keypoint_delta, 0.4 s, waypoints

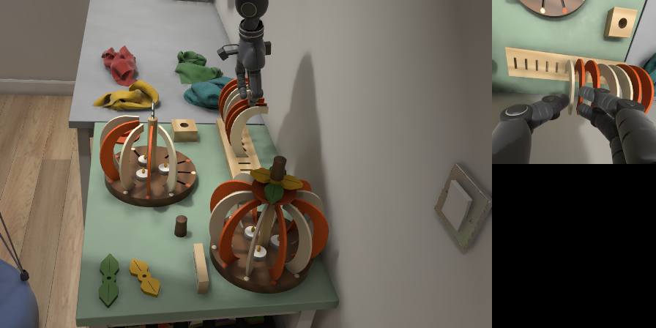R 94 609 1203, 13 98 16, -27 -13 96, 13, tips 0 -18 176, 15 17 178, -15 17 178. Base. Camera 830, 8 57 82, 99 -13 0

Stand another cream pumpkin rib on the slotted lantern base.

R507503506504499495505498504t500500500i500500500m500500500 B500500500
